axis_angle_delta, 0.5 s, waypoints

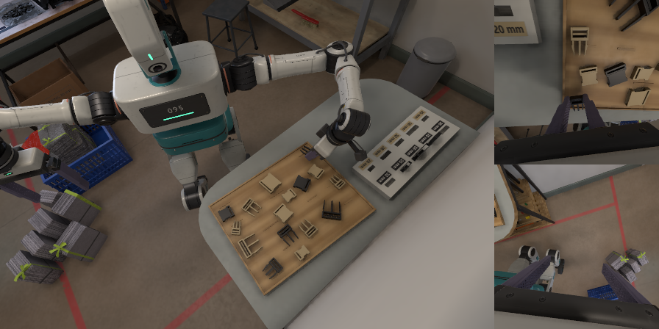R 330 -350 232, 0 0 -100, 0 -100 0, 128. L 314 406 49, -30 -20 -93, 55 -83 0, 32. Base. Camera 746 157 833, -50 2 -87, 23 97 -11

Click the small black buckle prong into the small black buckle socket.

right position: 0.0 0.0 0.0
left position: 4.4 9.8 4.1; rotation: 0.51 -0.86 -0.07 33.3; gripper: 0.0
base: 0.0 0.0 0.0
